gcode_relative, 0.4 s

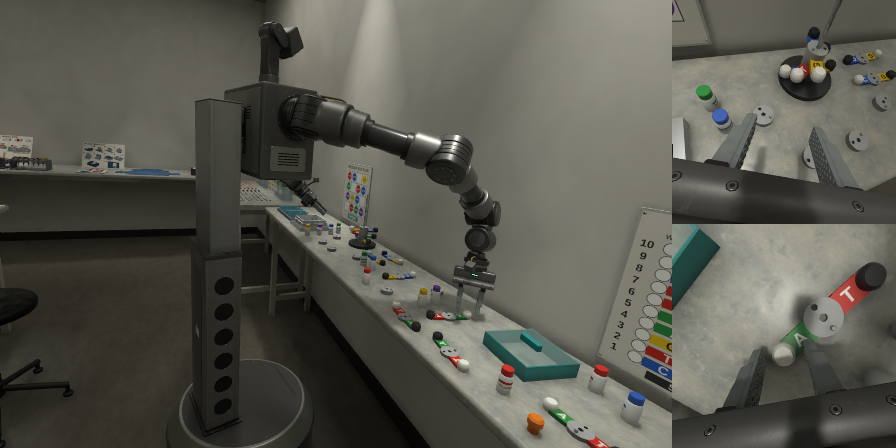R 443 -595 28, -18 -12 -98, -56 83 0, 42. L 462 241 139, 61 -47 -64, -61 -79 0, 58. Base. Camera -413 -1085 467, 57 79 -24, 82 -56 9

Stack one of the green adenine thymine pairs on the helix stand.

T1 G91 G1 X0.4 Y0.1 Z-2.9
